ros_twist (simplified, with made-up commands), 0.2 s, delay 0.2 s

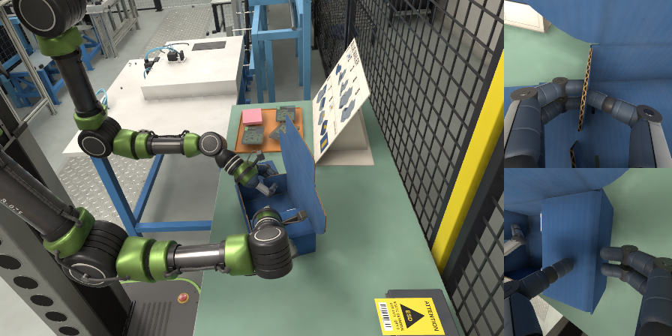R 582 -93 79, 23 47 -85, 36 -85 -38, 32, tips 0 -26 130, 12 23 131, -12 23 131. L 580 145 31, 78 12 -61, 12 -99 -5, 0, tips 0 5 127, 12 -9 131, -12 -9 130. Base. Camera 577 -667 788, -7 77 -64, 100 0 -10

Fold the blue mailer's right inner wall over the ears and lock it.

right_twist: {linear: {x: 0.000, y: 0.007, z: -0.074}, angular: {x: -0.64, y: 0.06, z: -0.15}}
right_gripper: {position: 0.030}
right_thumb: {thumb_x: 0.000, thumb_y: 0.007, thumb_z: 0.000}
right_index: {index_x: 0.000, index_y: 0.000, index_z: 0.000}
right_middle: {middle_x: 0.000, middle_y: 0.000, middle_z: 0.000}
left_twist: {linear: {x: 0.000, y: 0.000, z: 0.000}, angular: {x: 0.00, y: 0.00, z: 0.00}}
left_gripper: {position: 0.000}
left_thumb: {thumb_x: 0.000, thumb_y: 0.000, thumb_z: 0.000}
left_index: {index_x: 0.000, index_y: 0.000, index_z: 0.000}
left_middle: {middle_x: 0.000, middle_y: 0.000, middle_z: 0.000}
cmd_vel: {linear: {x: 0.000, y: 0.000}, angular: {z: 0.00}}
